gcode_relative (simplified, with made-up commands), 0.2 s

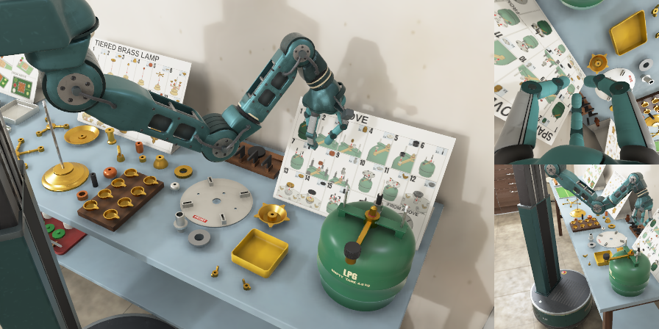R 610 9 264, -1 1 -100, -92 39 1, 28, tips 0 -22 152, 19 11 153, -20 11 153. Base. Camera 113 -849 928, 27 75 -61, 94 -34 0

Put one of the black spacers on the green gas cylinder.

G91 G1 X-17.1 Y49.2 Z-21.1 A0.3 B-0.2 C3.5 S28.5
